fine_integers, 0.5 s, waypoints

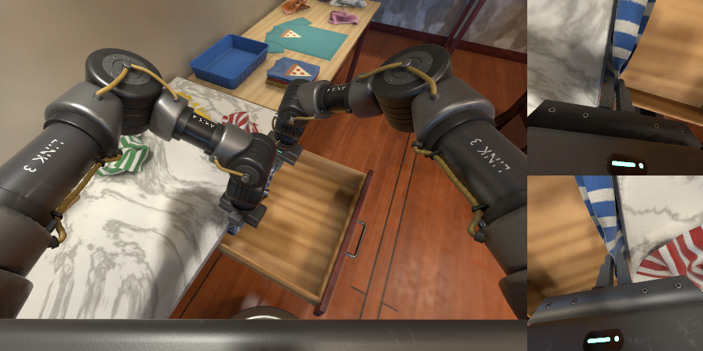R 614 -40 835, 8 15 -99, 48 86 17, 8. L 417 67 834, 8 15 -99, -47 -87 -17, 6. Base. Head 0 54. Camera 124 1 1464, 58 0 -81, 0 -100 0
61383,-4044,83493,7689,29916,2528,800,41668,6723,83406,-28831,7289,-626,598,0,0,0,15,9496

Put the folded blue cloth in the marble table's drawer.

61092,-4549,78832,7565,29923,2702,612,41460,6336,78827,-28734,7281,-619,549,-5,0,-4,36,9496
